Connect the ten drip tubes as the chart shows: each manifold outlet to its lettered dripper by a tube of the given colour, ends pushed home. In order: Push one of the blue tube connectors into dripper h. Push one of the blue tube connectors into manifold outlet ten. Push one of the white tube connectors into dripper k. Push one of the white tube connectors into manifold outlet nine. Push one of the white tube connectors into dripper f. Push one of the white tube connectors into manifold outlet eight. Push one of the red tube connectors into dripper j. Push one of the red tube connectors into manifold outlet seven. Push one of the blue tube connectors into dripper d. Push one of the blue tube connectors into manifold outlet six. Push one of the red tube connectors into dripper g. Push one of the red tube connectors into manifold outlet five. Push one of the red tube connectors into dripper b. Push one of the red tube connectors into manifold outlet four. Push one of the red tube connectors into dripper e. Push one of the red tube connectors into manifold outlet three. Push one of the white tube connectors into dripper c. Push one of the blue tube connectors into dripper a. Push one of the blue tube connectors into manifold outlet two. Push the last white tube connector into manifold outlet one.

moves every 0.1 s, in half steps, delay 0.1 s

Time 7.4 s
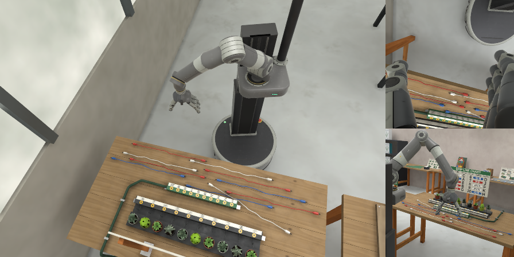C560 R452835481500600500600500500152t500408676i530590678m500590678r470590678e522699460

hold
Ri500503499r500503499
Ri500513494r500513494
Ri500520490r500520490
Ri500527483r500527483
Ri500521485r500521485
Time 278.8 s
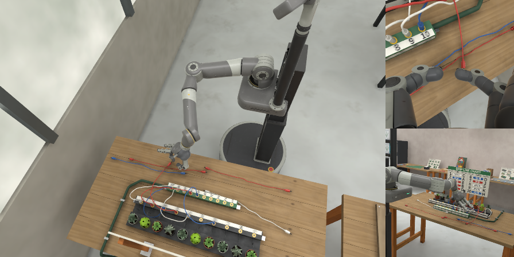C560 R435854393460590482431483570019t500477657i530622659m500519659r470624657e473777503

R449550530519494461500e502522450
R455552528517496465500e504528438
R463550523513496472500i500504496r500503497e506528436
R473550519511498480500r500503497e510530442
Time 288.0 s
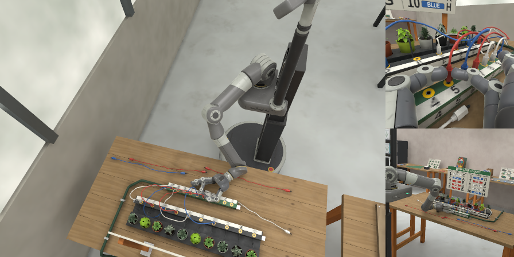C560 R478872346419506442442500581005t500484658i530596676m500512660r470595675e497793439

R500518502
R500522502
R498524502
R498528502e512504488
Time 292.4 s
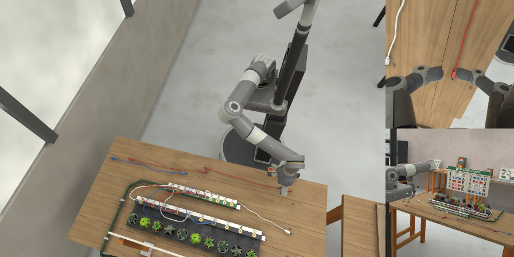C560 R594864356494600493514508599020t500477658i530625657m500521660r470624657e522760415

R560556500512520490500e543548472
R540548501508514492500e525542481
R520536501
R506524502500500498500
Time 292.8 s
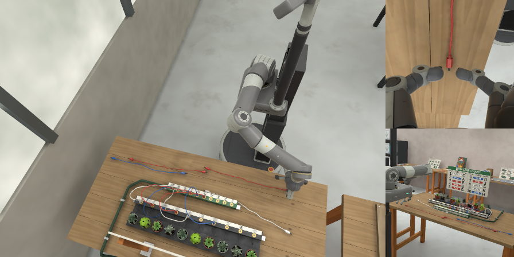C560 R604874356499600500525500597020t500477658i530625657m500521660r470624657e529767410

R498512500
hold
R500500500
hold
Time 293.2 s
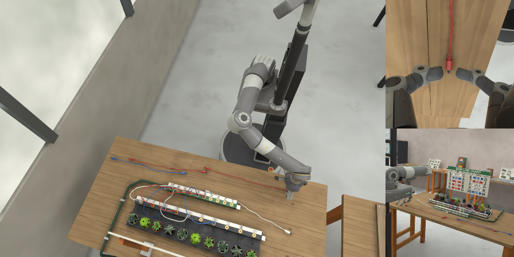C560 R604877356500600500525500597020t500477658i530625657m500521660r470624657e530770410

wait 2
R500508502
R500520502
R500530500
R500534500
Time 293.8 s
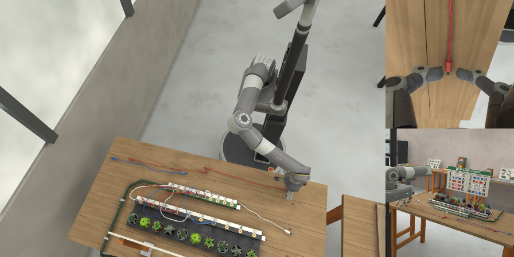C560 R604880356500600500525500597020t500477658i530625657m500521660r470624657e530771410

R500530502
R500524502
R500516500e498518502
R500510500
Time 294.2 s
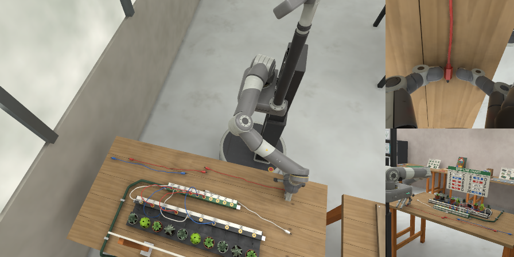C560 R604886356500600500525500597020t500477658i530625657m500521660r470624657e532775410

hold
hold
Rt500504500m500495500
R500500500
Rt500504500m500495500
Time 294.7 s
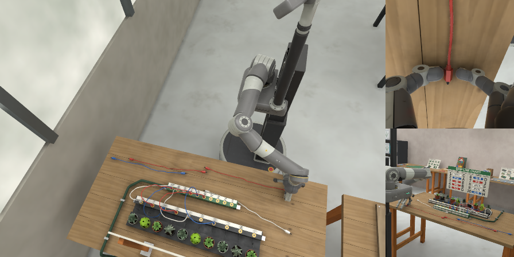C560 R604887356500600500525500597019t500478658i530625657m500520660r470624657e531777410

Rt500504500m500495500
Rm500495500
Rt500501500m500494500
Rt500502498i500498502m500495497r500498502
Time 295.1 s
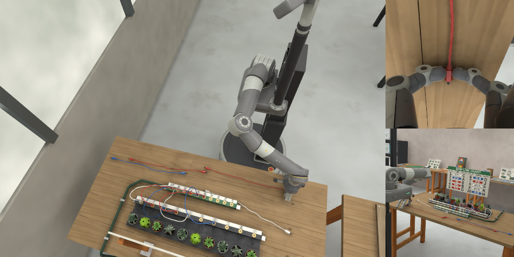C560 R604887356500600500525500597009t500482658i530625657m500514661r470624657e531777410

Ri500496504r500496503
R500502500t500504498i500495505m500494496r500496504
Ri500496503r500496504
Ri500499501r500496503
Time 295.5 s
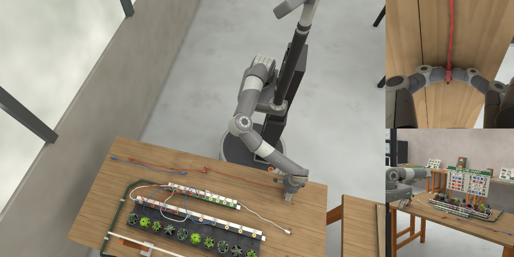C560 R604887356500600500525500597007t500482657i530622660m500512659r470621660e531777410

Ri500499501r500497502
Rt500504498i500497502m500494498r500498501
Rt500505498i500499501m500493497r500497502
Ri500499500
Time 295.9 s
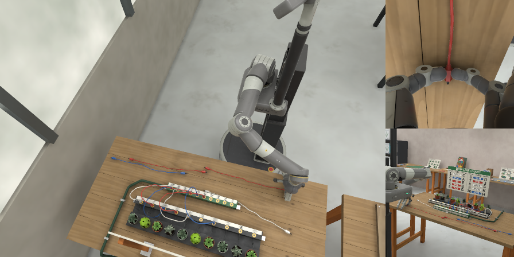C560 R604887356500600500525500597006t500482657i530618663m500512660r470617663e531777410

Rt500506497i500498502m500492496r500497503
hold
Rt500507497i500496503m500490495r500497502
R500498500i500499500r500499500
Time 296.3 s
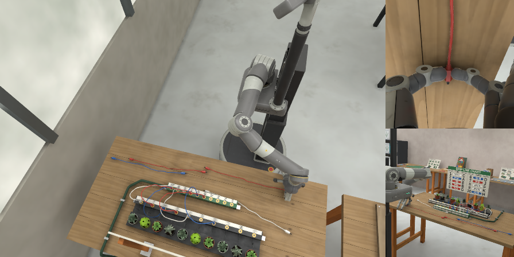C560 R604887356500600500525500597006t500483658i530615665m500512660r470614666e531777410

R500490502t500507496m500489494r500499500
R498474502502498502500t500508496m500488494r500497502
R492458502502494506500i500505496m500487493
R480440505502490508500
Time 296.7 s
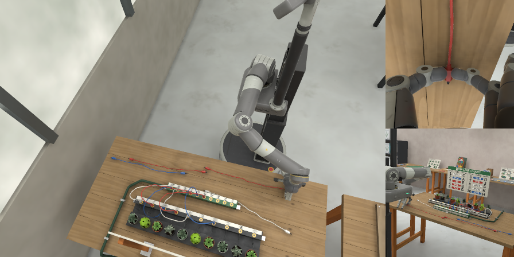C560 R603881357498600501523500597006t500483658i530611668m500512660r470611668e531772410

R470422509502490510500t500509495i500504497m500485492r500497502e488440506
R456410514502488512500e480436513
R449404516504488514500t500510494m500484491r500497502e479426519
R445400516506488514500e479424523
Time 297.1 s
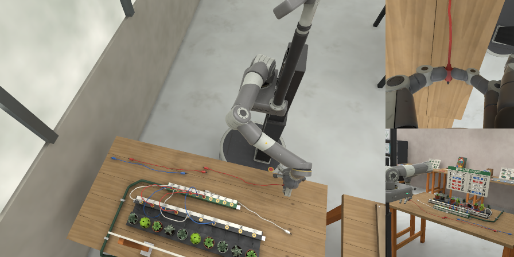C560 R595865359491600501515501599006t500483658i530611668m500512660r470608669e528762411

R443398518506486514500t500511494i500502498m500483490r500497501e483424525
R441400518506486514500e481424531
R441400518506488514500t500512493i500502498m500482489r500498501e485426533
R443398516506488514500m500481488r500498501e489426534
